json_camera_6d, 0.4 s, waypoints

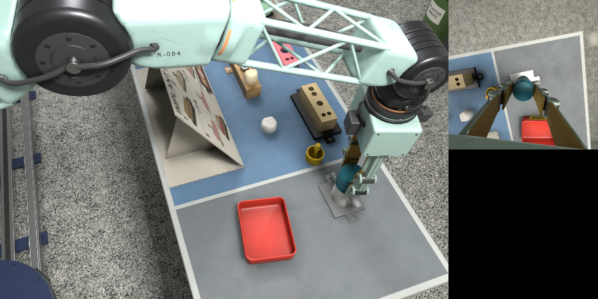R 281 57 877, -1 56 83, 0 83 -56, 58. Camera 858, 1 -56 -83
{"arm": {"position": [0.281, 0.057, 0.877], "rotation": [1.000, 0.003, 0.004, 0.000, 0.826, -0.563], "gripper": 0.058}}

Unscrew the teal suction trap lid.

{"arm": {"position": [0.281, 0.056, 0.878], "rotation": [1.000, 0.009, -0.001, -0.008, 0.826, -0.563], "gripper": 0.073}}
